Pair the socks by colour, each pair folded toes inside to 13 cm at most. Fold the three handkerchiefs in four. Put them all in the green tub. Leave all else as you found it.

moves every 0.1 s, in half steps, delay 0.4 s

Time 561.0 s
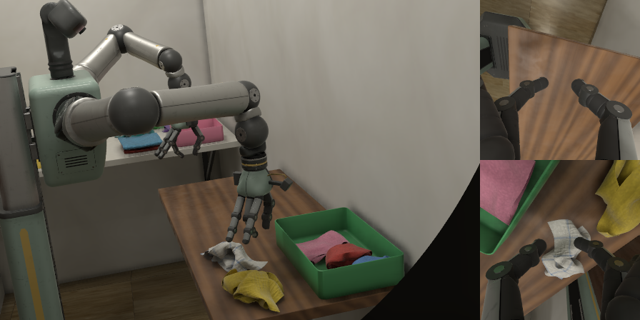C516 R495648613500600500451500413035t500473645i523603629m500526647r477600632e438564570 L442642782500600500592500538029t500524645i523399631m500477647r477398630e390547829

R496504501500498500500e502502501
hold
hold
R498504501498506499500m500499500
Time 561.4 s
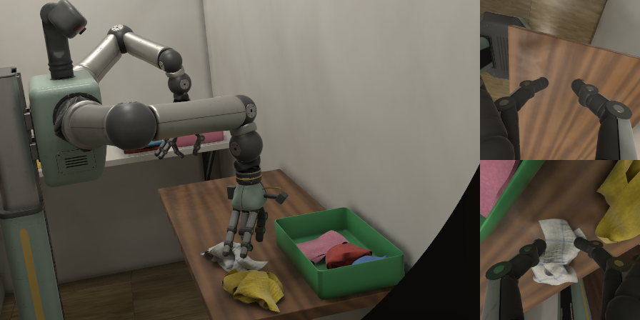C516 R492654612500600500456500410036t500473645i523603629m500526647r477600632e437569568 L442642782500600500592500538029t500524645i523399631m500477647r477398630e390547829

R497512503498514501500t500501500r500503497
R497518505498520501500t500504499i500499501m500496499r500503498
R497520505498524501500t500502500i500500501m500499500r500503497
R497524505496522501500t500502500m500498500e518504511
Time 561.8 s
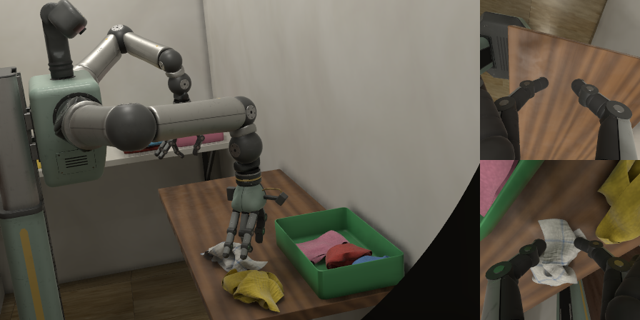C516 R492655612500600500455500411035t500473645i523603629m500526647r477600632e437569568 L442642782500600500592500538029t500524645i523399631m500477647r477398630e390547829

R497526503496520501500t500505499i500497503m500493499r500499501e516512508
R498526501498514501500t500499500i500500499m500499500r500501499
R498524499500508500500t500499500i500502498
R498518499500504500500m500503501
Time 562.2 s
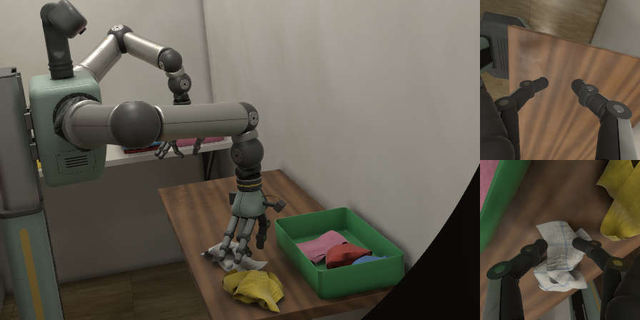C516 R492659613498600497441497419031t500475645i523603629m500524646r477601630e440569570 L442642782500600500592500538029t500524645i523399631m500477647r477398630e390547829

R498514501500504500500
R498506501
Ri500503497r500503498
hold
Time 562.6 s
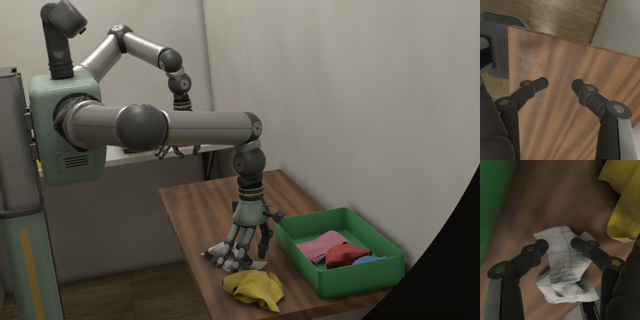C516 R492665613497600497435495424030t500475645i523600631m500523646r477599632e442571571 L442642782500600500592500538029t500524645i523399631m500477647r477398630e390547829

Rr500503497
hold
hold
hold
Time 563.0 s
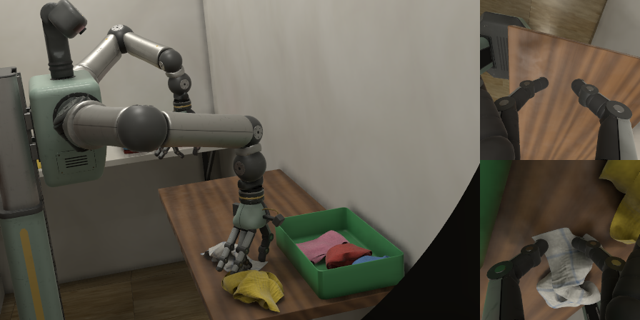C516 R492666613497600497435495424030t500475645i523601631m500523647r477600631e442571571 L442642782500600500592500538029t500524645i523399631m500477647r477398630e390547829

R498502499
R498504499t500499500m500501500
R498506501
R498506501
R498506499
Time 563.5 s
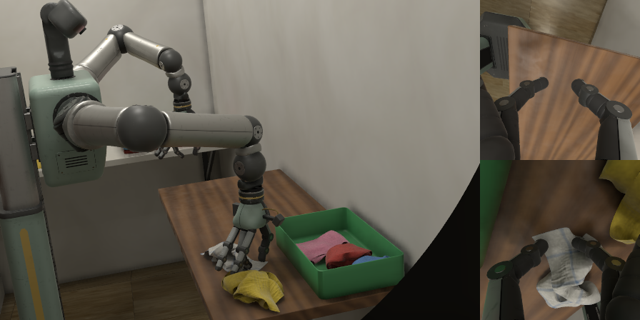C516 R492666613497600497435496424030t500475645i523601631m500523647r477602629e442571571 L442642782500600500592500538029t500524645i523399631m500477647r477398630e390547829

Rt500497501m500501500
hold
R496506499t500496502
hold
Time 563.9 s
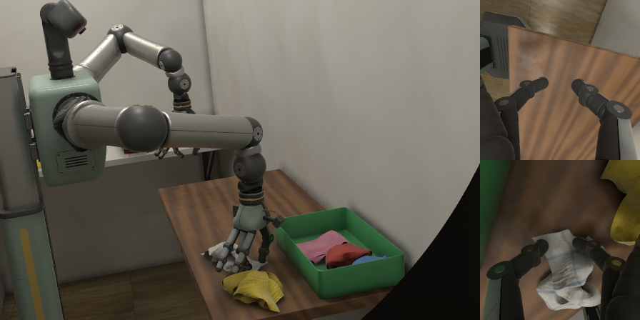C516 R492667613497600497435496424030t500476644i523601631m500524647r477602629e442571571 L442642782500600500592500538029t500524645i523399631m500477647r477398630e390547829

Rt500495502m500501500
Rt500494502
hold
Rt500493502m500501500
hold
Rt500492502m500501500
hold
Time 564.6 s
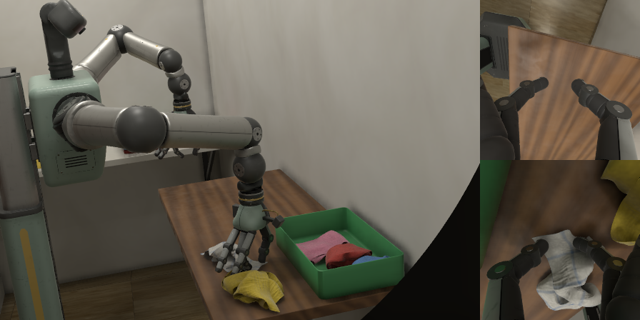C516 R492667613498600497435496424032t500475644i523601631m500525646r477602629e442572571 L442642782500600500592500538029t500524645i523399631m500477647r477398630e390547829

Rt500496502i500502498
Rt500503501m500496500
R498506499t500504501
Rt500504500m500495500
Rt500504500m500495500
Rt500504500m500495500
Rt500504500m500495500
Rt500504500m500495500
Rt500503501m500495500
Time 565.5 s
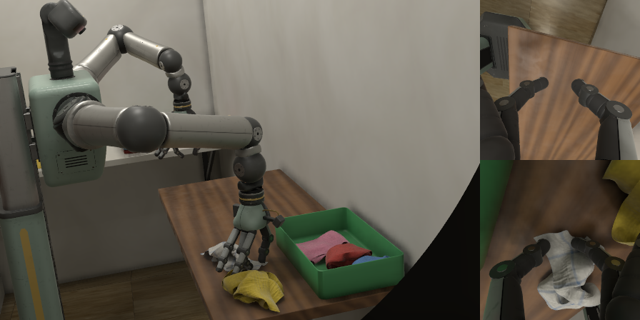C516 R492667614498600497435497424024t500479645i523600632m500521646r477602629e442571571 L442642782500600500592500538029t500524645i523399631m500477647r477398630e390547829

Rt500503501m500495500
R496506499t500503501m500495500
Rt500504500m500495500
Rt500504500m500495500
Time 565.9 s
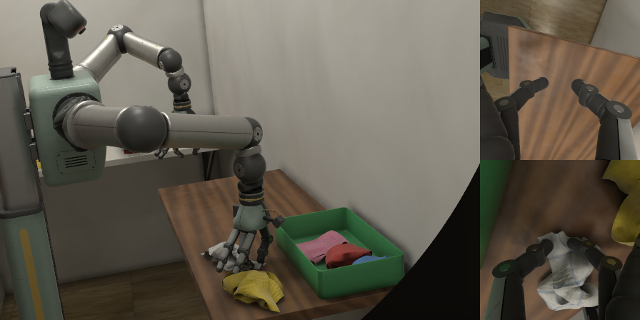C516 R492667613497600497435496424014t500483644i523600632m500515646r477602629e442571571 L442642782500600500592500538029t500524645i523399631m500477647r477398630e390547829

Rt500504500m500495500
Rm500495500
Rt500499501m500499500
Rt500503499i500502498m500494498r500499501
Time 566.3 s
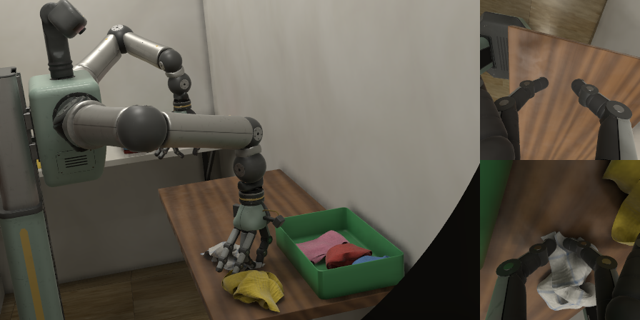C516 R492667614497600497435496424006t500487644i523600632m500510647r477602629e442571571 L442642782500600500592500538029t500524645i523399631m500477647r477398630e390547829

Rt500507497i500499501m500489495r500495504
Rt500508497i500495504m500486494r500494505
Ri500493505r500494505
Ri500493505m500488495r500494505
Ri500493505r500493505
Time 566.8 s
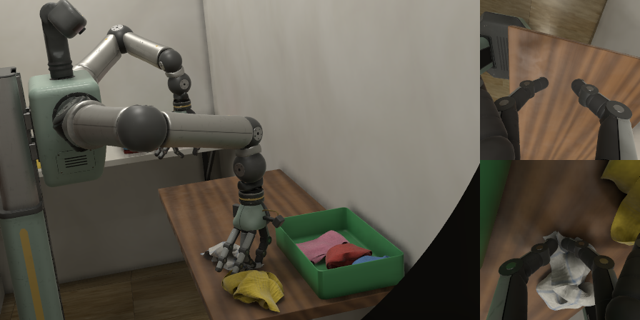C516 R492667614497600497435496424002t500489645i523599632m500508647r477602630e442571571 L442642782500600500592500538029t500524645i523399631m500477647r477398630e390547829

Ri500493504r500493505
Ri500494504r500493504
Ri500495503r500493504
Ri500496502r500493504
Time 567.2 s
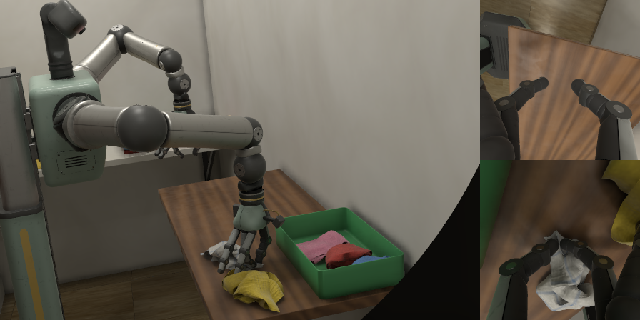C516 R492667614497600497435496424000t500489644i523592638m500507646r477594636e442571571 L442642782500600500592500538029t500524645i523399631m500477647r477398630e390547829

Ri500498501r500493504
Ri500498501
Ri500497501
Ri500498501
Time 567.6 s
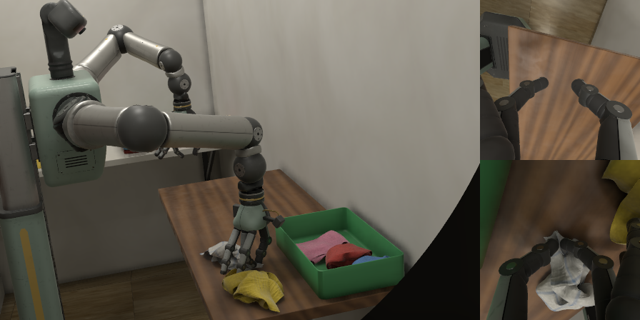C516 R492667614497600497435496424000t500489644i523585642m500507646r477586641e442571571 L442642782500600500592500538029t500524645i523399631m500477647r477398630e390547829

R496496499500502500500i500498501r500499500 L498498499498500499500
R498486499502504501500i500497501 L500498500496500499500
R501472504504506499500i500498501r500499500 L500496500496500499500
R502464507504508499500i500498501r500498500 L499496502495502497500
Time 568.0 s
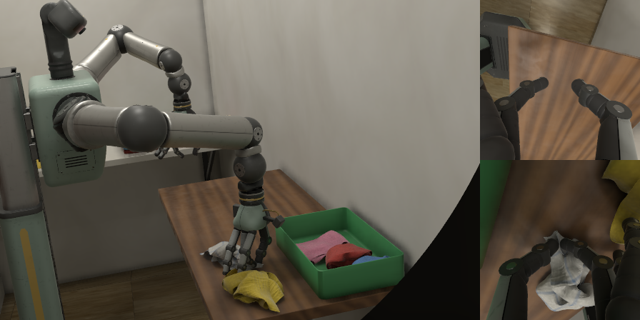C516 R492667614497600497435496424000t500489644i523581644m500507646r477580645e442571571 L442642782500600500592500538029t500524645i523399631m500477647r477398630e390547829

R502460509504510499500 L501496502495502497500
R503458511504510499500 L501498502494500498500
R504456516506510500500 L502498501492500498500
R503452519506512500500 L504496499493500496500
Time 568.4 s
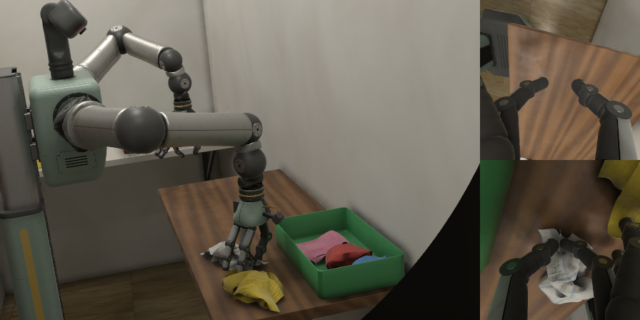C516 R492662614497600500431498427000t500489644i523579645m500507646r477578645e440571570 L443641782501600497593500538029t500524645i523399631m500477647r477398630e388548830

R505450522507512498500e502476507 L506496500493500496500
R506450524507512498500e502470507 L506496500490502497500
R507448529509514498500e502472507 L507496498490502497500
R506448533509514498500e504480507 L509496498490500497500
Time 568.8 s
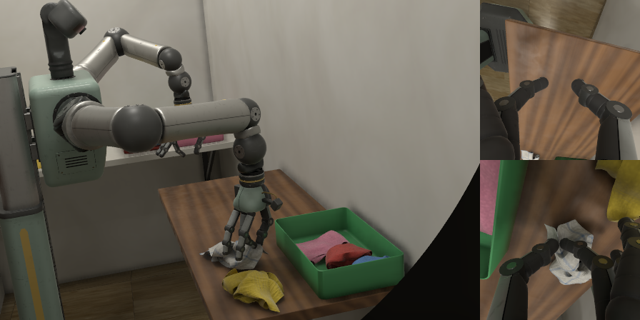C516 R493653617498600504426501433000t500489644i523578645m500507646r477577645e439570569 L444641782503600492593500537029t500524645i523399631m500477647r477398630e386550832

R508450541511514497500e504482507 L511496497487500495500
R510452550513512497500e506482508 L511496497483502494500t500501500
R509450560514512495500e511478513 L511496497481502493500
R509452570514514495500e512474516 L514496495480502491500
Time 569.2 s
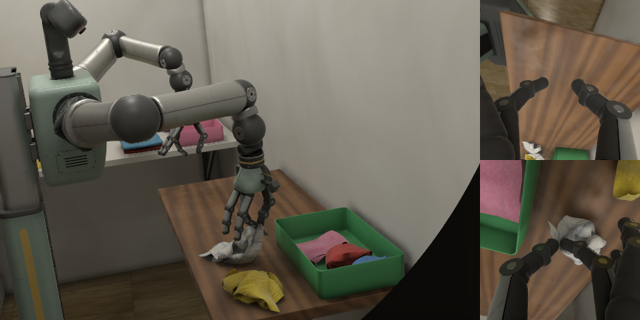C516 R495642623501600510419506441000t500489644i523578645m500507646r477577645e439565570 L446640781504599485593501537029t500524645i523399631m500477647r477398630e384552833

R509452577514514495500 L519496492478502490500
R510452579514514495500 L521496491477502492500m500499500
R510452581516514496500 L524496488479502493500
R507452578516514496500 L522498485480502491500
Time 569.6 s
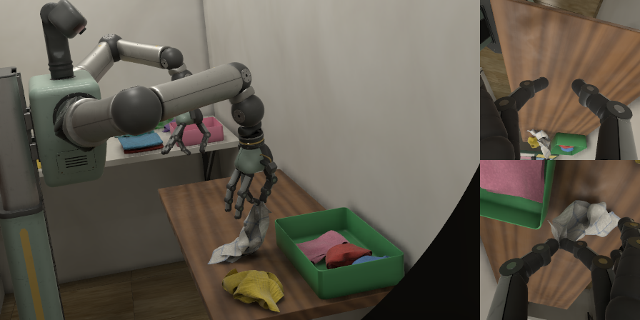C516 R498632636505598519414514450000t500489644i523578645m500507646r477577645e441560573 L449640779509595472594501535030t500525645i523399631m500477647r477398630e378556836

R503450575514512493500 L525496484478500490500
R502446571511510490500e510466523 L527496482477500492500
R501446568508508486500 L528496480479502493500t500501500
R499448566506506483500 L530498479480502491500
